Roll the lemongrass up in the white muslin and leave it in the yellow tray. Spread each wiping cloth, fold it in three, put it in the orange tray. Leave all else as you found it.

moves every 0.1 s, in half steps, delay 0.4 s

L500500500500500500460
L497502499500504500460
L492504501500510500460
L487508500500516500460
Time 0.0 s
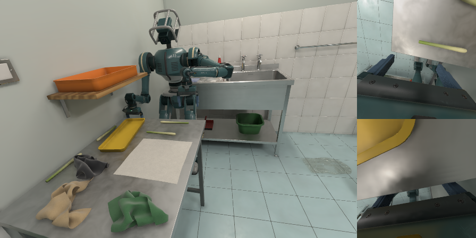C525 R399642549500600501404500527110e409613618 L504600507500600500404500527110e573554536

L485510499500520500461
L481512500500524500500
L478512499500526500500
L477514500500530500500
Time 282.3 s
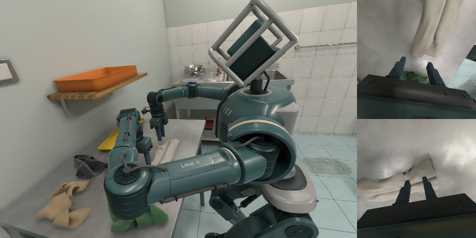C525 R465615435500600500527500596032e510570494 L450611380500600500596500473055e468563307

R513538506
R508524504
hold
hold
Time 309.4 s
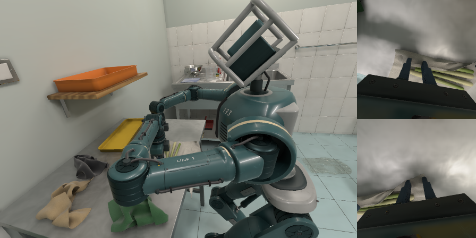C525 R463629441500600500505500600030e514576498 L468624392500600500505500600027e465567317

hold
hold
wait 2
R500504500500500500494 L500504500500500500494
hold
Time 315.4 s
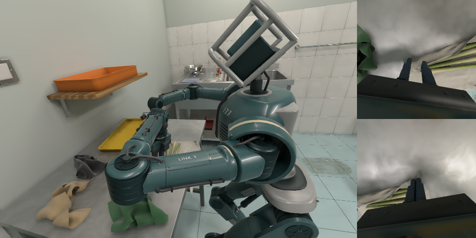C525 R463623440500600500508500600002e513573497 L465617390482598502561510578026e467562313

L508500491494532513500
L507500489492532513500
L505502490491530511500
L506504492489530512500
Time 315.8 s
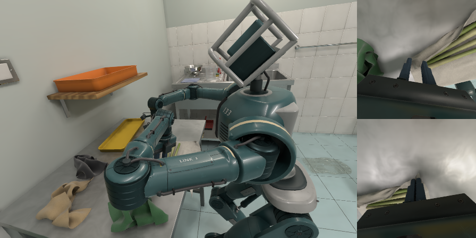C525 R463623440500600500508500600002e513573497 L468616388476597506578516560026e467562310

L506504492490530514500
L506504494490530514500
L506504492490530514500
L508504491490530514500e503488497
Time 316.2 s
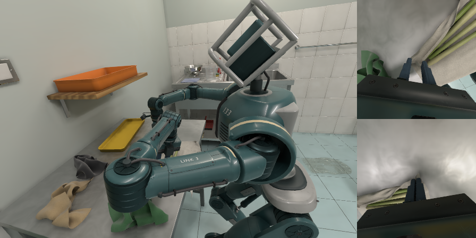C525 R463623440500600500508500600002e513573497 L469616386469595507588526540026e468561309

L508502491490530514500
L506502494492528513500
L504504494491526511500
L504502494491524511500
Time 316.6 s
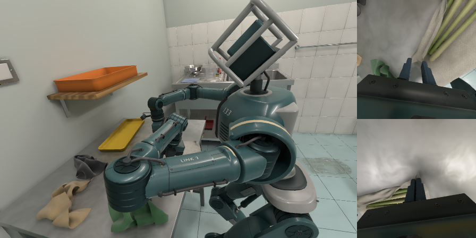C525 R463623440500600500508500600002e513573497 L470617384460591508591538517026e468560309

L504502494493522511500
L504502494494520508500
L503502497496516506500
L502500499495510504500
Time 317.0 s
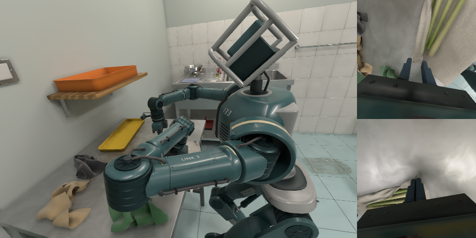C525 R463623440500600500508500600002e513573497 L472618383454588510588547495026e469559308

L500500500497506503500
hold
L500502500500502500500
hold
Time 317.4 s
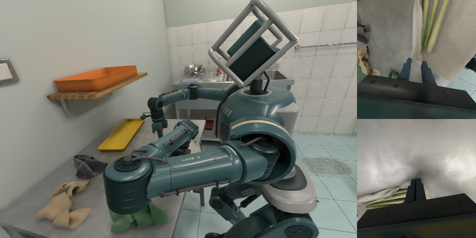C525 R463623440500600500508500600002e513573497 L472618382450586513584552481026e469558307

L498500501498502501500
hold
hold
hold
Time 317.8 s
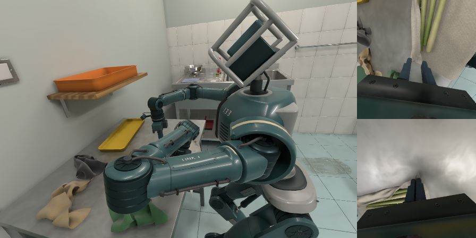C525 R463623440500600500508500600002e513574497 L472618382450585514583552479026e469559307

L501502502502500499508
L499506503501500497500
L499508503499500496500
L497508503499500496500
L497510503498502494500
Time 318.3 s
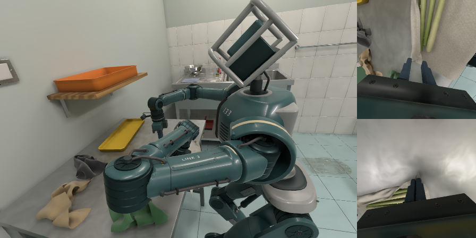C525 R463623440500600500508500600002e513574497 L472618382449585513582552478026e469559307

L496510501498502494500
L497512503
L497512503499500496500
L499514503
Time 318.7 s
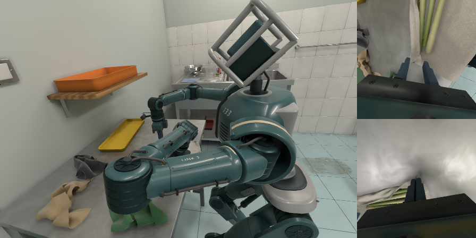C525 R463623440500600500508500600002e513574497 L472620383452587513584550477034e469560307

L498514501
L494510502
L490506501
L488504502
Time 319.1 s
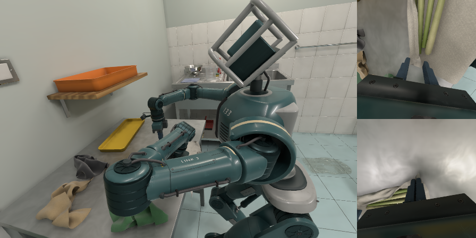C525 R463623440500600500508500600002e513573497 L471622383455588513585547476034e469561307

L489502504
L489500504
L489500504
L491500503
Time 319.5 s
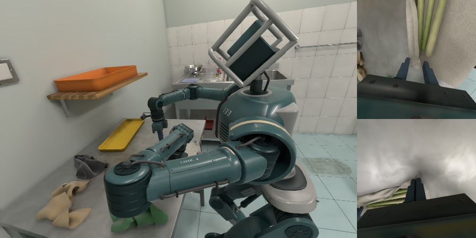C525 R463623440500600500508500600002e513574497 L469624384455588513585547476034e469562307

L494500502
L496500501
hold
hold
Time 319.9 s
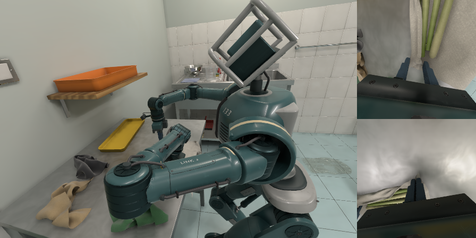C525 R463623440500600500508500600002e513574497 L467624384455588513585547476034e469562307

hold
hold
hold
hold
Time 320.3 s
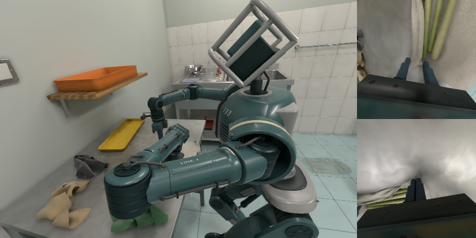C525 R463623440500600500508500600002e513574497 L466624385455588513585547476034e469562307

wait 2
L499500496500500500494
L498498494
L498498494500500500494
L499500498500500500494
L502500499500500500494
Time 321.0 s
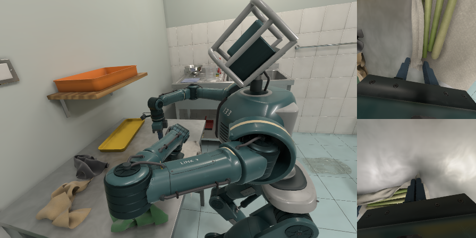C525 R463623440500600500508500600002e513574497 L466624384455588513585547476030e469562307

L502500499500500500494
L500500500500500500494
L500500500500500500494
L500500500500500500496
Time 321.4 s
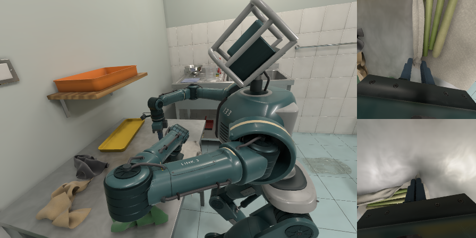C525 R463623440500600500508500600002e513574497 L466624384455588513585547476018e469562306

L500502500500500500497
L500502500500500500497
hold
L500504500499500498497
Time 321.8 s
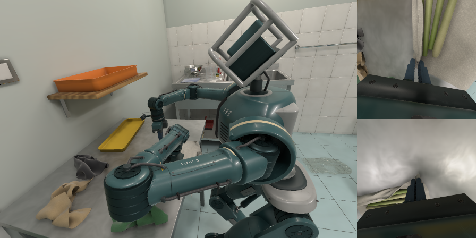C525 R463623440500600500508500600002e513573497 L466624384455588513585547476008e469562306

hold
hold
L500504500500500500504
hold
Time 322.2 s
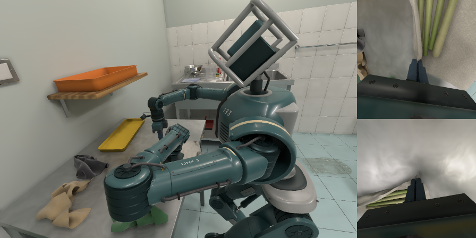C525 R463623440500600500508500600002e513574497 L466624384454588513585547477002e469562306

hold
L502498499499500496500
L502492499497500492500
L496486499497500492500
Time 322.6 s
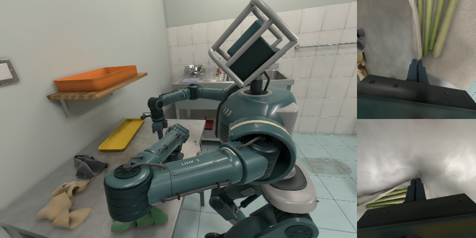C525 R463623440500600500508500600002e513574497 L466624384454588513585548477002e469562306

L492486501497500491500e503486497
L486488503496500489500e503482497
L482492504496500489500e501490497
L482494504496500489500
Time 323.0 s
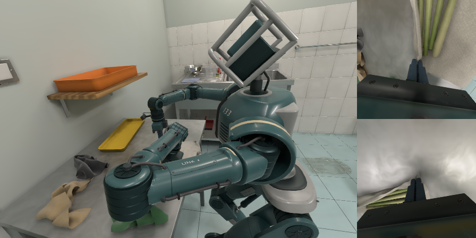C525 R463623440500600500508500600002e513574497 L466622384458590512587544476002e469561305

L484496503498500488500
L484498503497500486500
L484498503497500486500
L484500503496502489500
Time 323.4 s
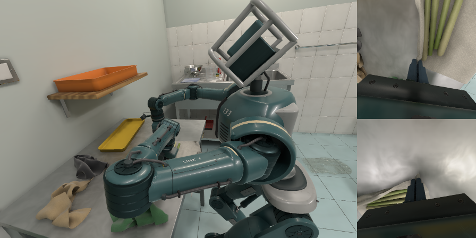C525 R463623440500600500508500600002e513573497 L463620384466593509590536475002e470559305

L486502503496500489500
L488504502496500489500
L488504502497500491500
L490502501497500492500
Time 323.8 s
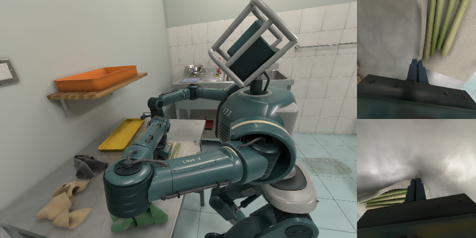C525 R463623440500600500508500600002e513574497 L459620385475596508593526474002e470559306

L492502501498500494500
hold
hold
hold
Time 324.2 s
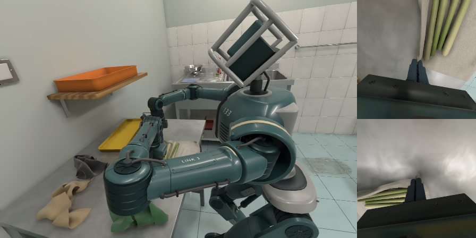C525 R463623440500600500508500600002e513574497 L457620385482598505595519474002e469560307

hold
hold
hold
R498500501 L498500501499500498500
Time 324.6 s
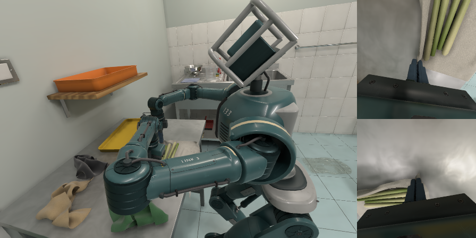C525 R463623440500600500508500600002e513574497 L456621385483598505595517473002e469560307

R496500501500502500500 L494500502
R496500499 L492500503499500498500
R496500499500502500500 L492502503499500498500
R494500502500502500500 L492502503
